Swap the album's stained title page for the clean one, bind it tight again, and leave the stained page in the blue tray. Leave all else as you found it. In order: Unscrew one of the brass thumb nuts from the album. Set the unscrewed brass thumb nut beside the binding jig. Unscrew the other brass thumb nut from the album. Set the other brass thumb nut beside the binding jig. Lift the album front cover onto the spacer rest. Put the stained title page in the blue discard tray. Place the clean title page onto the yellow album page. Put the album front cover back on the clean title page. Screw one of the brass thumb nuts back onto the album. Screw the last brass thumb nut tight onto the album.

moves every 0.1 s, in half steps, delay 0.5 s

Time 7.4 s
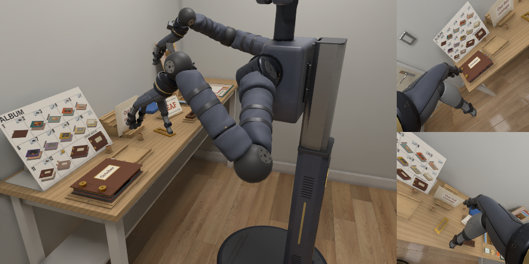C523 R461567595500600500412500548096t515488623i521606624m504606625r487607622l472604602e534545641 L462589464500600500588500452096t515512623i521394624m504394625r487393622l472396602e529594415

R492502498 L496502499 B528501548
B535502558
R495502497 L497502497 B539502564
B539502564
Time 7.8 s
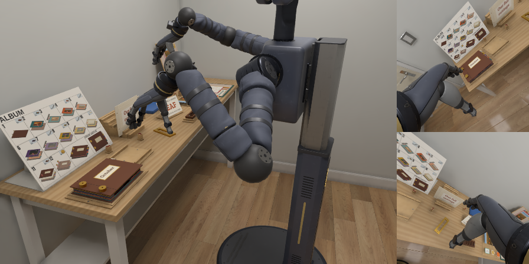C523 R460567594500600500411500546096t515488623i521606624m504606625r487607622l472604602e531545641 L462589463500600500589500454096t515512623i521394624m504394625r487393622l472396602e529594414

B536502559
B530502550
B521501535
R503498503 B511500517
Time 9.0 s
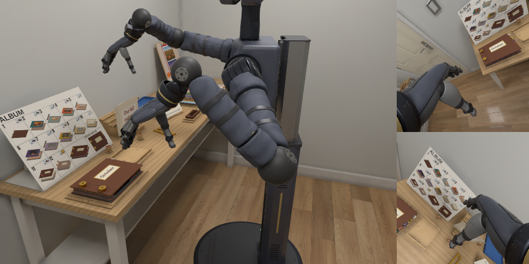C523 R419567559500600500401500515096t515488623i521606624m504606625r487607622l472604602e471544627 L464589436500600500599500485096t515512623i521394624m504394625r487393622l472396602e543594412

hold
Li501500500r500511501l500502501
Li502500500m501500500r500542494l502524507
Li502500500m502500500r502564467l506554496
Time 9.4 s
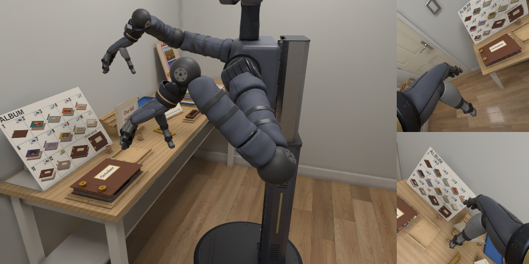C523 R418567559500600500401500515096t515488623i521606624m504606625r487607622l472604602e471544627 L463589436500600500599500485096t515512623i521394624m504394625r487393622l472396602e543594412

Lr503551448l507561468
Lr502524456l504538454
Lr501504479l502511463
Ll500500484
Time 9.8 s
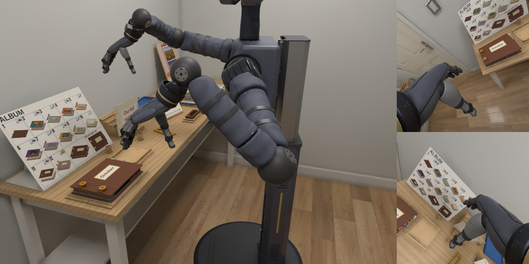C523 R418567559500600500401500515096t515488623i521606624m504606625r487607622l472604602e471544627 L463589436500600500599500485096t515512623i522395624m504394625r487409622l472402605e543594412

Lr500499495l501500494
hold
Ri501500500r500489501l500498501
Ri502500500m501500500r500458494l502476507
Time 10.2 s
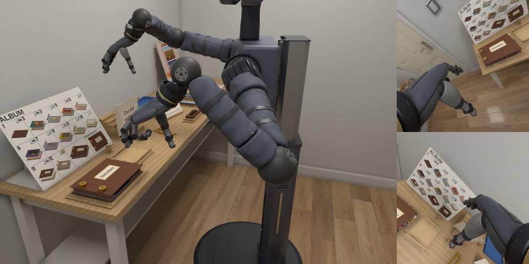C523 R418567559500600500401500515096t515488623i521606624m504606625r487607622l472604602e471544627 L463589436500600500599500485096t515512623i523394624m506394625r490461571l478461565e543594412

Ri502500500m502500500r502437467l506446496
Rm502500500r503449447l507439468
Rr502476456l505461455
Rr501496479l501489465
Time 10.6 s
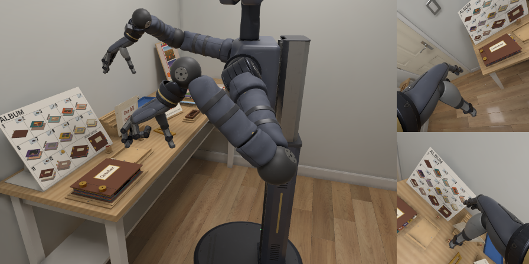C523 R418567559500600500401500515096t515488623i521606624m504606625r488604622l472604603e471544627 L463589436500600500599500485096t515512623i523394624m506394625r490460566l479461559e543594412

Rl500501483
Rr500500498
Rr500501496l501500497
L498502502500502500500
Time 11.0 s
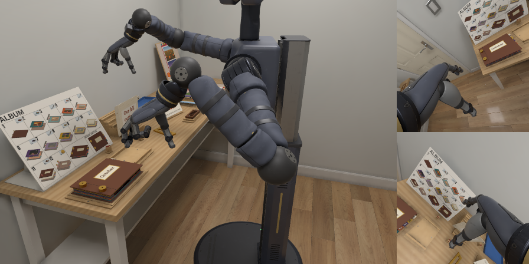C523 R418567559500600500401500515096t515488623i523606624m506606625r490540574l479538577e471544627 L463589436500600500599500485096t515512623i523394624m506394625r490460566l479461559e543594412

Rr500500498 L493506505502506498500e492506500
Rr500500499 L487510505504510499500e485510503
L480514508504512499500e483510502
L475518511506516499500e479512504
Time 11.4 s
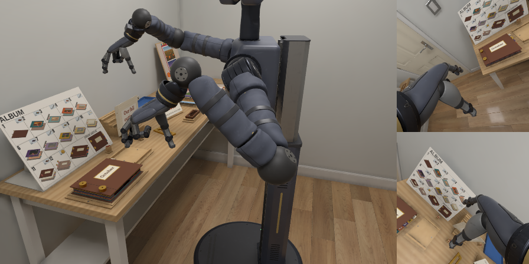C523 R418567559500600500401500515096t515488623i523606624m506606625r490540569l479539560e471544627 L463589436500600500599500485096t515512623i523394624m506394625r490460566l479461559e543594412

L472522514506520499500e472516506
L467526519506522499500e468518507
L462528525508524500500e466518507
L457530528508528500500e459516508
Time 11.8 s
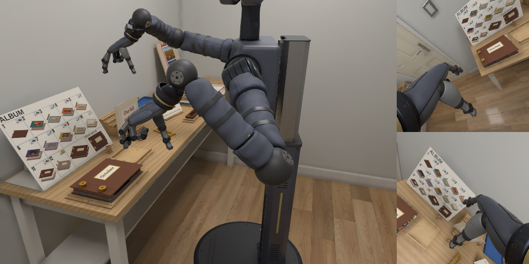C523 R418567559500600500401500515096t515488623i523606624m506606625r490540566l479539560e471544627 L461591437501600502598499479096t515512623i523394624m506394625r490460566l479461559e540595412

L455532529508530500500e455516509
L452532533506532501500e453514510
L451534538505532503500e450512512
L450534542505532503500e448510511
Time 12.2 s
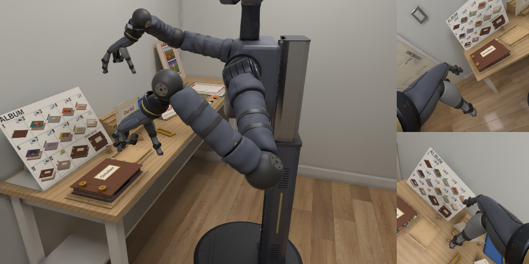C523 R418567559500600500401500515096t515488623i523606624m506606625r490540566l479539560e471544627 L453597441503600508593500463096t515512623i523394624m506394625r490460566l479461559e533599414

L450534542503534503500e446508513
L450534542501534504500e446502513
L452534543501532506500
L456534542501530506500
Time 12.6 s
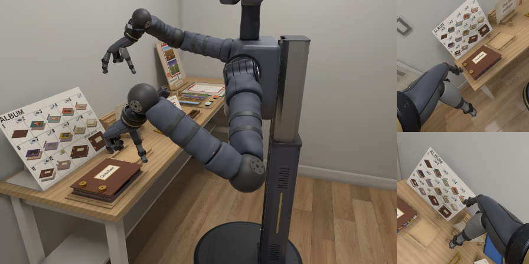C523 R418567559500600500401500515096t515488623i523606624m506606625r490540566l479539560e471544627 L443604449505599511581502441096t515512623i523394624m506394625r490460566l479461559e523601416

L459532538499530506500e452494512
L459530536497528505500e453488508
L463528531495526505500e458486507
L468526526495522505500e463486508
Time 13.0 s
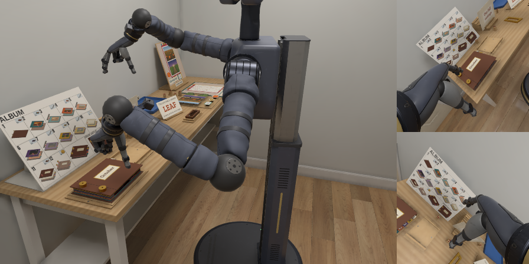C523 R418567559500600500401500515096t515488623i523606624m506606625r490540566l479539560e471544627 L432612458506599511563505423096t515512623i523394624m506394625r490460566l479461559e511601418

L471522520495520505500e468484507
L476520515495518505500e472484506
L479518512495516505500e476486505
L482516508495512505500e481488504
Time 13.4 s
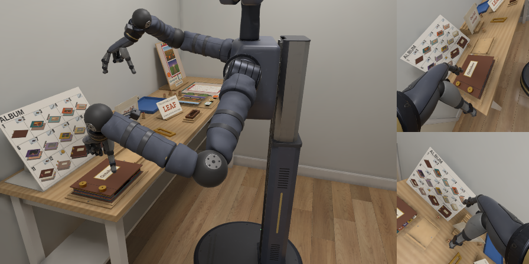C523 R418567559500600500401500515096t515488623i523606624m506606625r490540566l479539560e471545627 L423619466505600508545505411096t515512623i523394624m506394625r490460566l479461559e500599420

L485512505495510503500e483490504
L489508504497508503500e487490501
L493504503498506502500e494494501
hold
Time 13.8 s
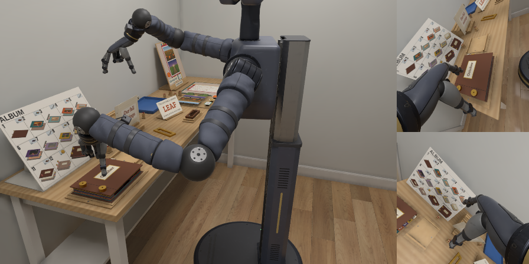C523 R418567559500600500401500515096t515488623i523606624m506606625r490540566l479539560e471544627 L417623469502600503532502405096t515512623i523394624m506394625r490460566l479461559e493596422

L500500500
hold
L500500500
hold
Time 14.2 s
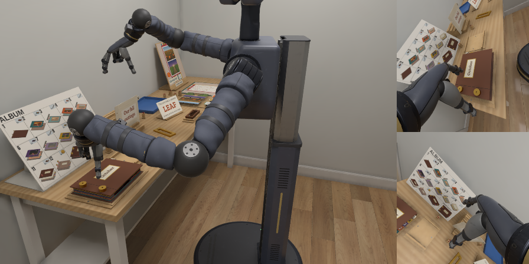C523 R418567559500600500401500515096t515488623i523606624m506606625r490540566l479539560e471545627 L415625470500600500525500403096t515512623i523394624m506394625r490460566l479461559e490594423

Rt500506501i501490501m500493500 L500506500t500494501i501510501m500507500
Rt500512501i501485501m500488500 L500524502t500488501i501515501m500512500
Rt500512501i500486500m500488500 L500540502t500488501i500514500m500512500
Rt500513500i500489500m500488500 L500542500t500487500i500511500m500512500
Rt500512500i500495500m500488500 L500534500500500502500t500488500i500512500m500512500
Rt500506500i500494500m500490500 L502520502t500487500i500506500m500512500
Rt500506500i500496500m500495500 L502508502t500494500i500505500m500510500
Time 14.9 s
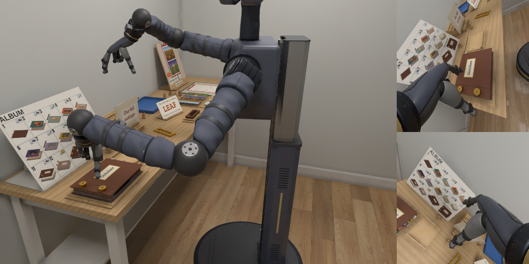C523 R418567559500600500401500515095t515491624i524599625m506602625r490540566l479539560e471544627 L414627470500600500525500403095t515509624i524401625m506398625r490460566l479461559e490595423

Ri500498500m500499500 L500502500t500496500i500503500m500505500
Rt501515499i499494500m500494499r500500498l500500498 L500502500t500497500m500503500
Rt500501500i500499500m500499500r500500499l500500499 Lt500493500i500504500m500503500r500500499
Rr500501500 Lt500499500i500501500m500501500r500500499
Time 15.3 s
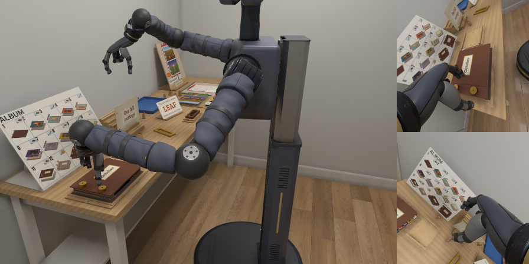C523 R418567559500600500401500515064t515507624i524586625m506586625r490540566l479539560e471544627 L414635470500600500525500403062t515493624i524417625m506414625r490460566l479461559e492597424

Rr500500501l500500501 Lt500499500r501500500
Lt500501500r500500501
hold
Lr499500500
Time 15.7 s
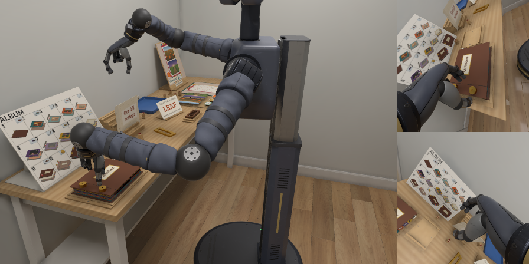C523 R418567559500600500401500515049t516516624i523581625m506581625r490540565l479539559e471544627 L414636470500600500525500403050t515486624i524421625m506421625r490460566l479461559e492597424

hold
R500502498498500500500
R502506492494502499500
R505510487489502496500
R507514479483504494500e500506502
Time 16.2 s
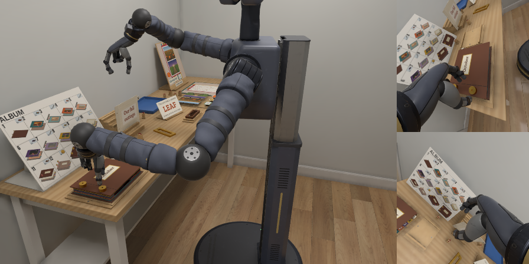C523 R418567559500600500401500515056t515511624i524582625m506582625r490540566l479539560e471544627 L414636470500600500525500403048t515484624i524422625m506422625r490460566l479461559e492597424

R508518473477506493500e502508509
R511520468472508490500e501512506
R514522462466510487500e498520502
R518524457461512483500e499526506
R521524451458516479500e500526508
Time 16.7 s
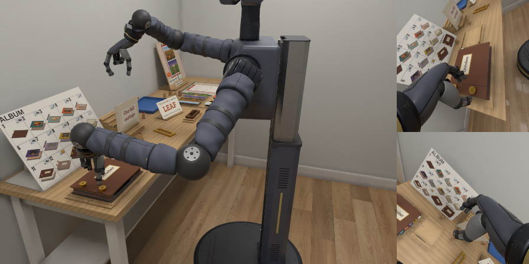C523 R419569556503600492401504516056t515511624i524582625m506582625r490540566l479539560e471546627 L414636470500600500525500403048t515484624i524422625m506422625r490460566l479461559e492597424

R526522446455518474500e501524506
R529518443449522469500e501530506
R531512443447526462500e501536506
R533506444446528458500e502536509
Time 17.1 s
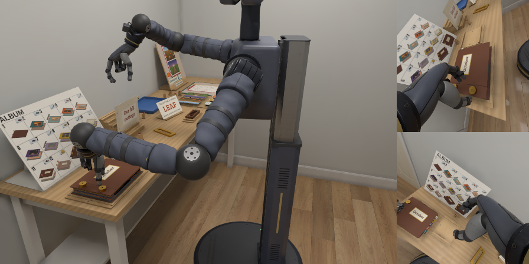C523 R422574546511594467404518521056t515511624i524582625m506582625r490540566l479539560e471550628 L414635470500600500525500403048t515484624i524422625m506422625r490460566l479461559e492597424

R532502446443530451500e504538509
R532496448443534443500e505542507
R531488451443536432500e505542505
R528484457443538424500e508542510
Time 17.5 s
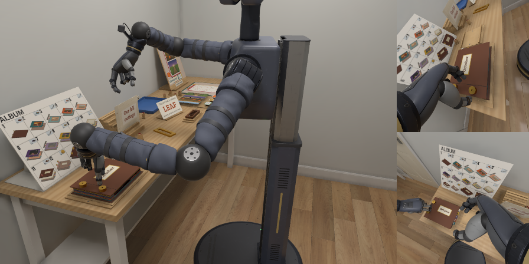C523 R429577532522571433416549524056t515511624i524582625m506582625r490540566l479539560e471557629 L414635470500600500525500403048t515484624i524422625m506422625r490460566l479461559e492597424

R520480463444540418500e510544510
R514478472446538410500e511548506
R508478481447536405500e513548507
R501478488449536397500e515548507
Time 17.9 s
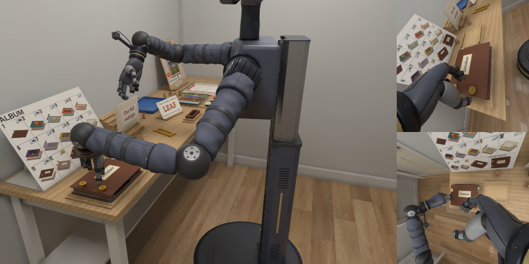C523 R436574519522525406451586512056t515511624i524582625m506582625r490540566l479539560e472565631 L414636470500600500525500403048t515484624i524422625m506422625r490460566l479461559e492597424

R492476490446534390500e515546505
R477468491441532393500e513542499
R463462492440530407500e508538491
R454464494442530420500e503532484
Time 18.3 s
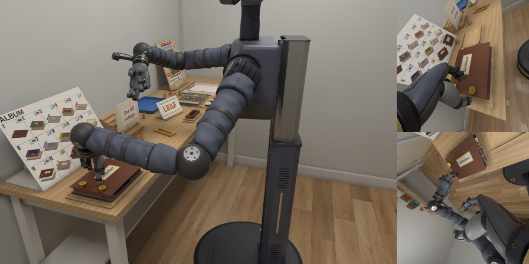C523 R438568513492478403514596477056t515511624i524582625m506582625r490540566l479539560e474575633 L414635470500600500525500403048t515484624i524422625m506422625r490460566l479461559e492597424

R447474501445530425500e502528482
R441488510447530425500
R438506519447532423500
R441524526451532424500
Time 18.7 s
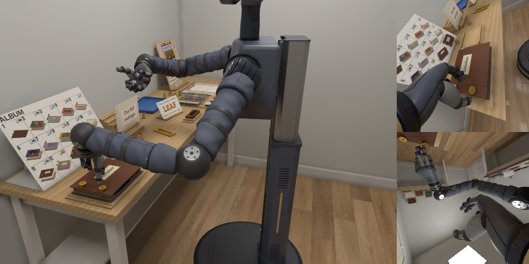C523 R431560511445465424562543435056t515511624i524582625m506582625r490540566l479539560e476583633 L414636470500600500525500403048t515484624i524422625m506422625r490460566l479461559e492597424

R445540527453532426500
R451554528454532427500e504526480
R458568532458534430500e503520484
R469576532463534433500e503520484
